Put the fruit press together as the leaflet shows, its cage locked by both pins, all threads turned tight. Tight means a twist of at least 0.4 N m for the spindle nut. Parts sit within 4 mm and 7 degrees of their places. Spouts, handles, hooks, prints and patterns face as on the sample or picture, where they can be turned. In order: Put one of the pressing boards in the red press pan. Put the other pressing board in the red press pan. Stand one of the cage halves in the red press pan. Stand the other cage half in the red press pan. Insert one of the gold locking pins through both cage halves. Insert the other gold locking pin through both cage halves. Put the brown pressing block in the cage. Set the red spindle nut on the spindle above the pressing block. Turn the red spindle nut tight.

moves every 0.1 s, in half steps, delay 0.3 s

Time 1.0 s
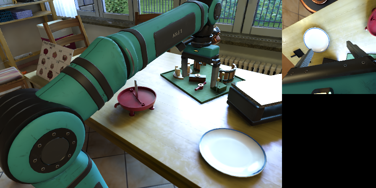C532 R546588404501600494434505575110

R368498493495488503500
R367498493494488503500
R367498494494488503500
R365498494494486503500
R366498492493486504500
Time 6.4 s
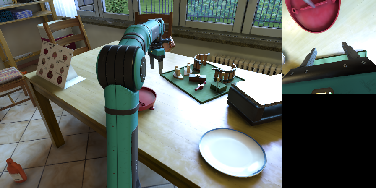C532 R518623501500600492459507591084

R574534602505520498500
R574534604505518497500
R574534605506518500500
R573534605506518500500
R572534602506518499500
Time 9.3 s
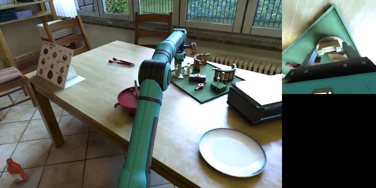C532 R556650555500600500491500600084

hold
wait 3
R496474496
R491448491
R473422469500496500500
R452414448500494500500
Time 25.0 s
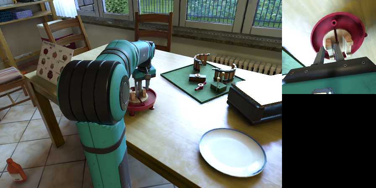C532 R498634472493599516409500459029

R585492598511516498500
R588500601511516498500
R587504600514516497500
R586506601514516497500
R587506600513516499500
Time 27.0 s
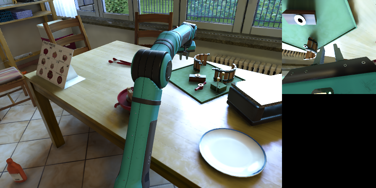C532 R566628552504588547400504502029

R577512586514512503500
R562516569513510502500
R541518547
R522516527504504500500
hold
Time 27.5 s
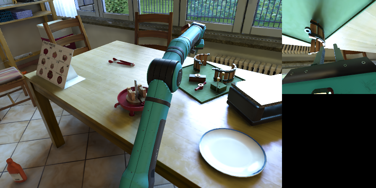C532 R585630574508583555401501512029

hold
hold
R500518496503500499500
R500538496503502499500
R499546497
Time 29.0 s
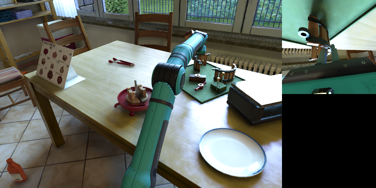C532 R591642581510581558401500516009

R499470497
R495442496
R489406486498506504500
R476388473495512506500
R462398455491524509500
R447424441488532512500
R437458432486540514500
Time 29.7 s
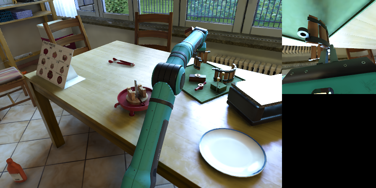C532 R590635580510581558401499517008

R435480428485542514500
R435494429485542513500
R434498429486542510500
R435498427485542509500
R434496427486544508500
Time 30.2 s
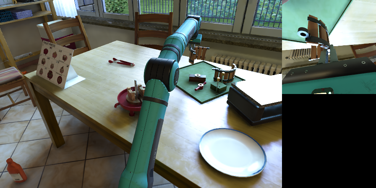C532 R579621568514587547409493541008

R434496429487544508500
R434498428489544506500
R434498428489544504500
R435496427488546503500
R434498428487546502500
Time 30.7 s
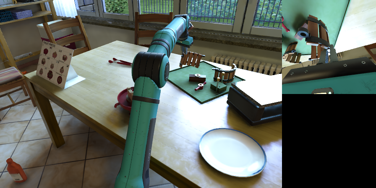C532 R565621553521592532428492569008

R433498429488546500500
R435496429492546499500
R434496428492546497500
R434496427491546495500
R434496429491544495500
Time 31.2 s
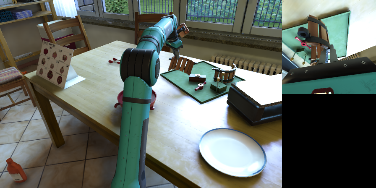C532 R551622538527595516456497590008

R435496429492544494500
R433496428492544493500
R433496428492546489500
R432496429494546489500
R434496429494544487500
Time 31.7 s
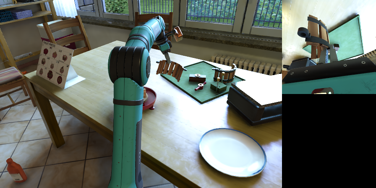C532 R537622523533594500489503599008

R434496428494544486500
R433494428494544484500
R432496430495544483500
R433494430496542483500
R435498429496542481500
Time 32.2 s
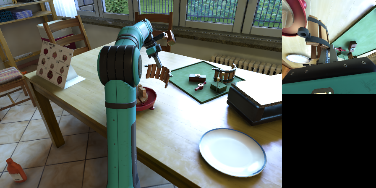C532 R522621507539591484524506597008

R438502432495538482500
R443506441496534482500
R457512455498526486500
R471516469498518492500
R485514485498508496500
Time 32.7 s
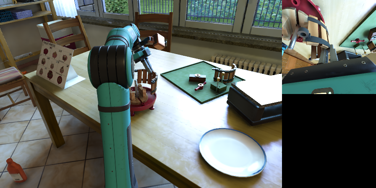C532 R509621494543585470552504585008

hold
hold
hold
R494512495
R489528493498502500500
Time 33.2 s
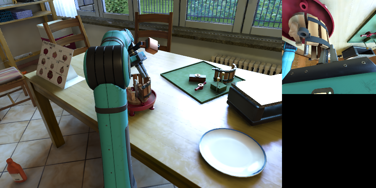C532 R502624486545581462565500576008

R487536491
R492530495
R496518496
hold
hold
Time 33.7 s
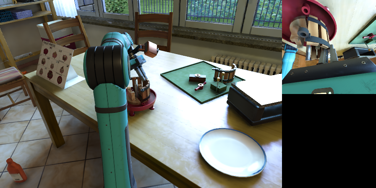C532 R500630486545580461565500576008

R500500498500500500512
hold
hold
hold
R500492496
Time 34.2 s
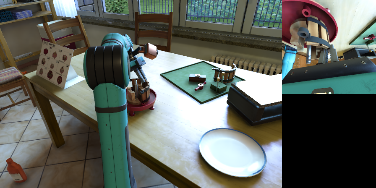C532 R500631486545581461565500576020

R500470496
R504444498500498502500
R522428504500494504500
R549430512501490508500
R584454521501484512500
R613478529501478516500
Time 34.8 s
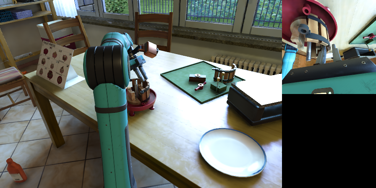C532 R500629485545580461565501576020

R627498535501474516500
R632508536501472516508
R634512536503472516500
R633512535502470516500
R634512534504470516500
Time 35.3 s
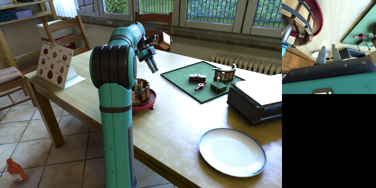C532 R519619491541585467555506584020

R633512535504470514500
R634512535505470514500
R634512536505470512500
R633512535505470513500
R633512535505470511500
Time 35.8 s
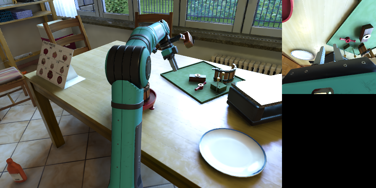C532 R548622499536590476534511593028

R632510535504470511500
R633510537506468509500
R633510536506468510500
R633512536508468510500
R631512535507470511500
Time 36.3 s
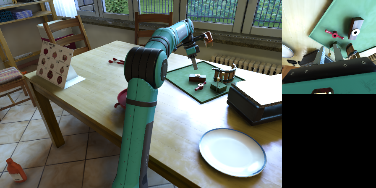C532 R574625506531594485513511598028

R631512536508470509500
R632512535508470507500
R631512535508468506500
R624516533508470506500
R611520530507474504500
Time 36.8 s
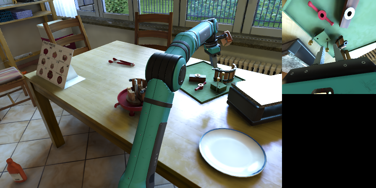C532 R603628515525597496489507599028

R582524522505482503500
R552522511504488500500
R522512503
R508502498
R501498498500500500500
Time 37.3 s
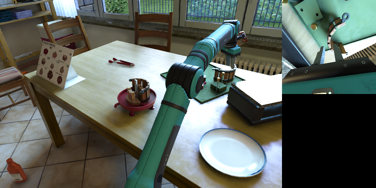C532 R632633523519598506466501594028

hold
hold
R500520497
R500544497
R498556499
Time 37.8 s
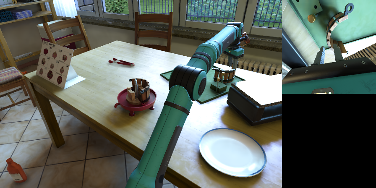C532 R635635524519598507463500593028

R498548499
R498526496
R498510496501500498500
hold
R500496497500500500472
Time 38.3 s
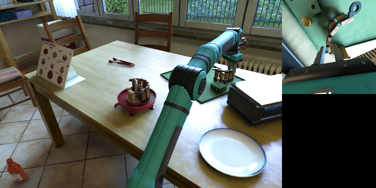C532 R635644524519598507464500593028

hold
hold
hold
hold
hold
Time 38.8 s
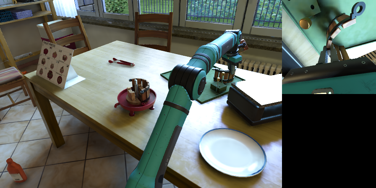C532 R635645524519598507464500593009

R500472497
R497444498
R492406494
R483382493503504500500
R464376485502510501500
R440384478502516501500
R413406468501522503500
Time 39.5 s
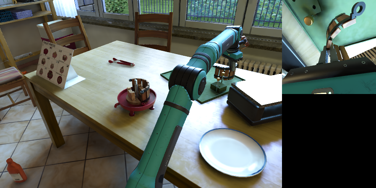C532 R634638524519598507464500593008

R394430462501526503500
R383454455500530504500
R378470452500532504500
R375480452500532504500
R373482453500532504500
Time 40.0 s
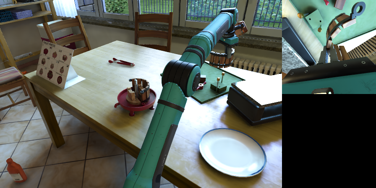C532 R621616519519598505476499597008

R373482452501532504500
R372482452501534504500
R373482451500534502500
R372482451500534502500
R374482453500532502500
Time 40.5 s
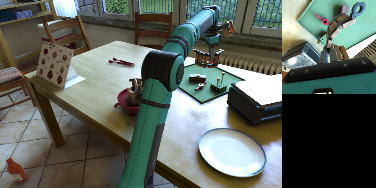C532 R593611510517599501500499600008

R374482451500532504500
R373482452498532504500
R372482453498534502500
R371482454498534502500
R371482452498532502500
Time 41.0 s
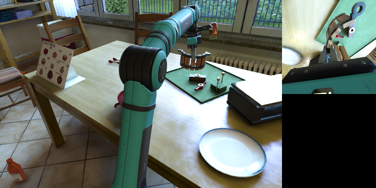C532 R566608499515599497525499597008

R373482452499532502500
R373482452498532501500
R373482453498534501500
R374482454500534500500
R373482453498532501500
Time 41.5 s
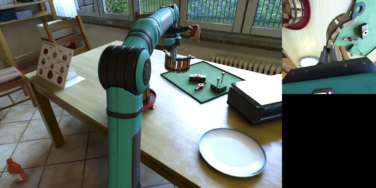C532 R538605489513599492549500587008

R373482452497532499500
R372482453497532499500
R372484454497534499500
R371484454497532500500
R372490454497532500500
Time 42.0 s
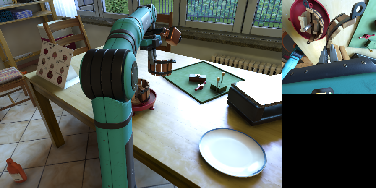C532 R510602479511599488570501572008

R376508454499532498500
R385532457499530499500
R406566465499524499500
R429592475497518500500
R457606485
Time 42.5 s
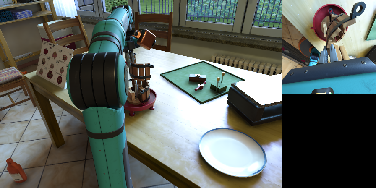C532 R482601469510598484585500552008

R478604493
R492582497500502500500
R498556496
R500526497
hold
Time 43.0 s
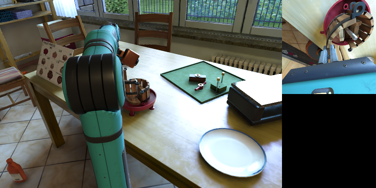C532 R468620464508598481591500541008

hold
R500498497
hold
hold
hold
R501510498
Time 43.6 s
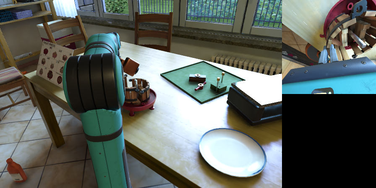C532 R467628464508598481592500540008

R501524498
R501532498500498500500
R501526498
R502516497
R504508498
R506502499
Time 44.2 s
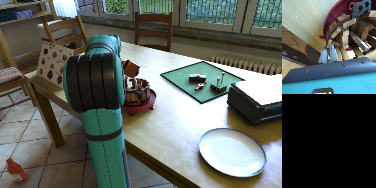C532 R468632464508598481591500540008

R508498503
R513496505
R519496508
R522496507
R521498506
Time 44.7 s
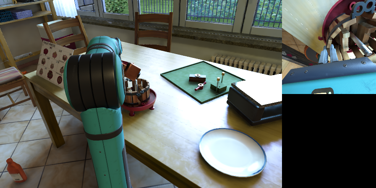C532 R469634465508598481591500541008

R515498504
hold
hold
hold
R500498497500500500512
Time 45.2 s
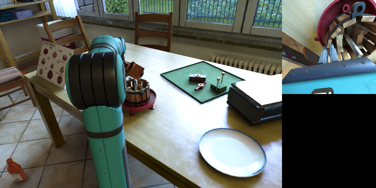C532 R473634466508598481591500541008

hold
hold
hold
R500492497
R500470497
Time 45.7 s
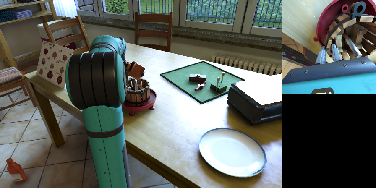C532 R473634467508598481591500541020

R500442497
R501414498
R508402499
R545414507502496501500
R586440517503494502500
R618474524505492504500
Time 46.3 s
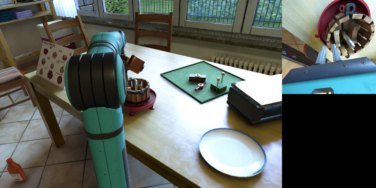C532 R474624467508598481591500541020

R631498527505490504514
R634510527506490502500
R635516526506490502500
R635520527506490502500
R635522527506490502500
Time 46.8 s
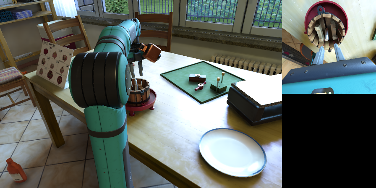C532 R494615472506598484589502546034

R635520528506490502500
R636520527506490502500
R636520527506490502500
R637520526506490502500
R637522527506490502500
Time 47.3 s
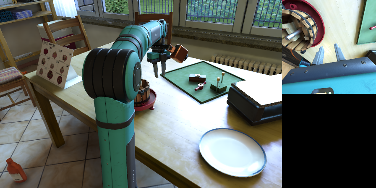C532 R523620478504599488585503552034

R637522527507490501500
R635522527507490501500
R635520527507490501500
R635520528507490501500
R635520528504490501500
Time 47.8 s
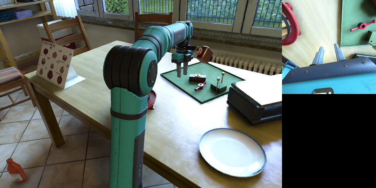C532 R550624484503600492581503558034

R635520526504490501500
R634520527506490503500
R627518525507490501500
R614516521506490500500
R588512517
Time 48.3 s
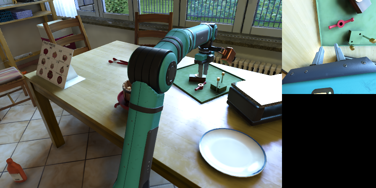C532 R580629490501600496576502565034

R560506513503496500500
R531502505
hold
hold
R500496497
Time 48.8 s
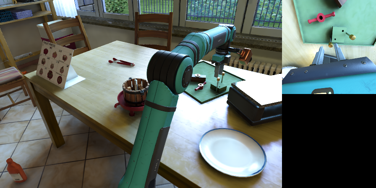C532 R604633496500600499572500569034

hold
R500500497
R500514497
R499530499
R499536499
R499532499
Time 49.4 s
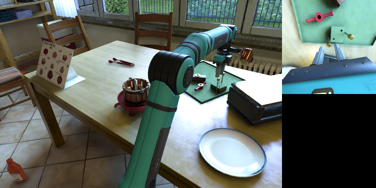C532 R605633496500600500572500569034

R499516496
R499506496
hold
R500496497503500500473
hold
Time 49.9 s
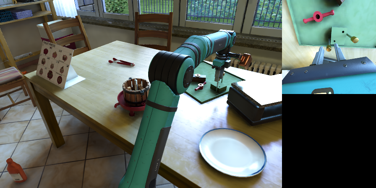C532 R604640496500600500572500569034

R500496497
R500498497500500500500
hold
hold
hold
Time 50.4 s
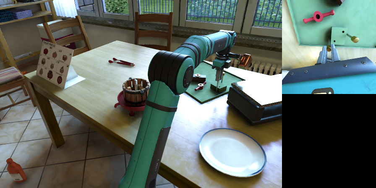C532 R604640496500600501572500569014

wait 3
R500474497
R500448497
R499416499
R493400496
R467406485
R434422473
R401444461
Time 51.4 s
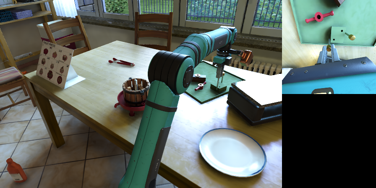C532 R605633496500600501572500569014

R386458455
R379472450
R376476451
R374478452
R374478452
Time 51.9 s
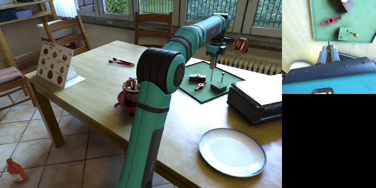C532 R590618490500600501572499569014

R376478451
R376478450
R376478450
R376478451
R376478450
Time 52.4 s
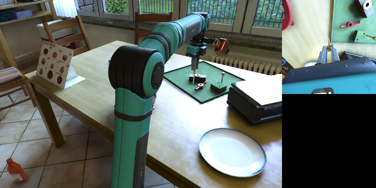C532 R563613480501600501572499569014

R374478452
R374478452
R374480452
R376480450
R377480452
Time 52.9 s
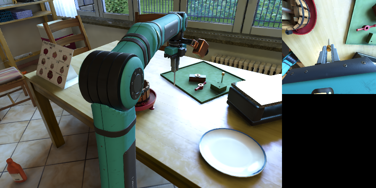C532 R536609470501600501572499569014

R383478454
R396482458
R420484468
R444490477
R470492488
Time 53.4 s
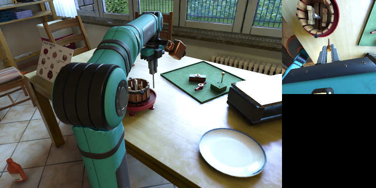C532 R508606460501600501572499569014

hold
hold
hold
R497508497
R497518497
